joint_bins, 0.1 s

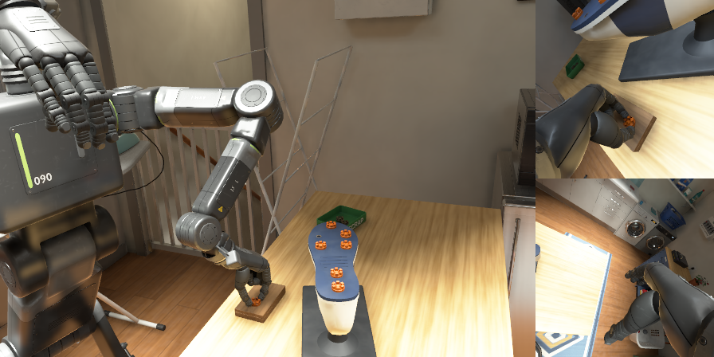R joints 116 37 -71 96 -97 103 -123, 441 -153 1359, 0 0 -100, 100 0 0, 96, tips 15 -12 123, 21 106 124, 4 106 125, -13 107 122, -28 104 102. L joints 92 25 -133 111 65 -86 167, 361 211 874, 0 0 -100, -31 -95 0, 7, tips 15 -32 124, 15 -63 125, 7 -44 63, -10 -42 56, -21 -41 51. Torso joints 380. Base. Camera 949 -421 1480, -60 72 -35, 78 62 -6

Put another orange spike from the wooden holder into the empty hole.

128 128 128 128 128 128 128 255 128 128 128 128 128 128 128 128 128 128 128 128 128 128 128 132 129 129 131 130 126 127 0 128 128 128 128 128 128 128 128 128 128 128 128 128 128 128 128 128 128 128
